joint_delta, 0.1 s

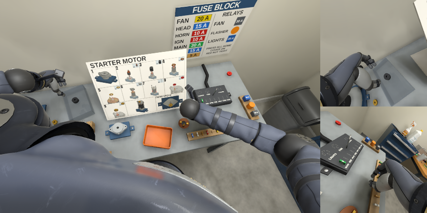R joints 49 14 -93 94 22 -115 142, 438 -83 58, 7 -8 -99, 48 -87 10, 0, tips 15 36 124, 16 59 125, 7 42 69, -10 41 61, -22 39 56. L joints 70 115 -112 120 25 -37 88, 278 573 161, 0 0 -100, -75 -66 0, 44, tips 15 -17 124, 23 -77 125, 6 -76 125, -10 -40 66, -21 -39 60. Torso joints 857. Base. Head 23 63. Camera 108 24 708, 42 18 -89, 39 -92 0

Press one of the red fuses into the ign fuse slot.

R514529435558554496588500t500499500i500500500m500500503r500501503l501500502 L500500500501499499501501t500500500m500501500r500500500l501500500 B500500500 E500500
